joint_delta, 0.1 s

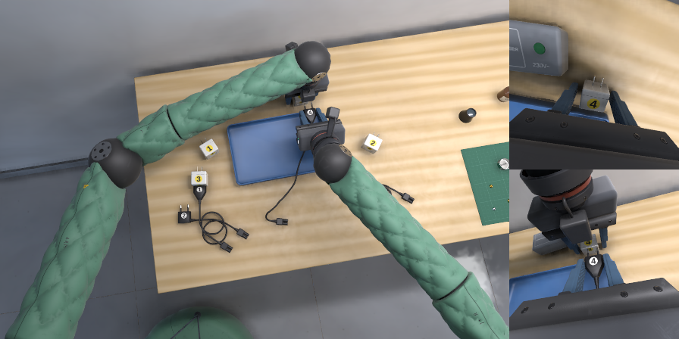R joints 84 32 -95 97 -133 41 48, 931 29 61, 64 46 -62, 59 -81 0, 33. L joints 72 18 -66 65 66 -99 -101, 981 75 18, 0 0 -100, 60 -80 0, 58. Torso joints 586. Camera 544 4 1042, 19 9 -98, 44 -90 0

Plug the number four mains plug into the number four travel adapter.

R500500500500500500500486 L500500500500500499500467
